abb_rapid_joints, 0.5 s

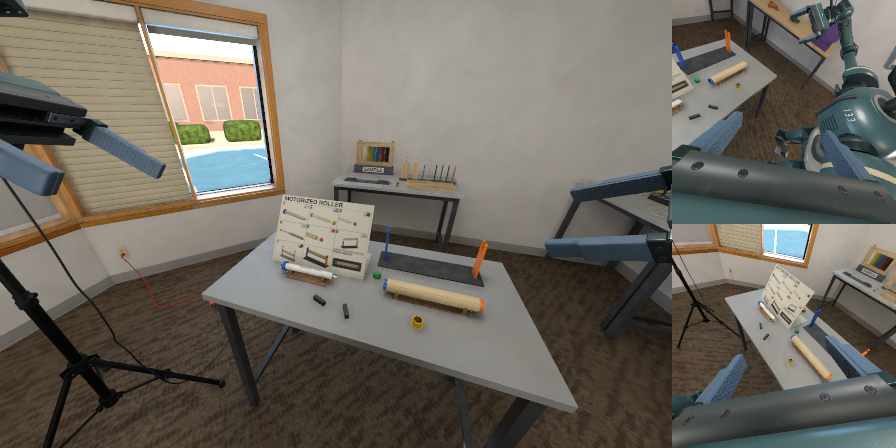R joints 75 83 -36 126 -75 63 -13, 417 -246 486, 66 55 -51, 74 -59 32, 110. L joints 18 105 21 107 -18 84 -34, 298 261 557, 11 -81 -58, -95 -25 17, 110. Torso joints 490. Base. Camera 118 13 608, 88 14 -45, 15 -99 0
T_ROB_R: MoveAbsJ [74.9,83.0,-36.2,125.9,-75.2,63.3,-13.1], vmax, fine, tool0;
T_ROB_R: g_MoveTo 110.0;
T_ROB_L: MoveAbsJ [17.9,105.3,20.8,107.5,-17.6,84.2,-34.0], vmax, fine, tool0;
T_ROB_L: g_MoveTo 110.0;
Set_torso [490.2];
Set_base [0.0,0.0,0.0];

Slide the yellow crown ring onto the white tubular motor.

T_ROB_R: MoveAbsJ [74.9,83.2,-36.2,125.9,-75.0,63.2,-13.3], vmax, fine, tool0;
T_ROB_L: MoveAbsJ [17.8,105.4,20.8,107.5,-17.4,84.2,-34.0], vmax, fine, tool0;
Set_base [114.8,58.6,-4.1];
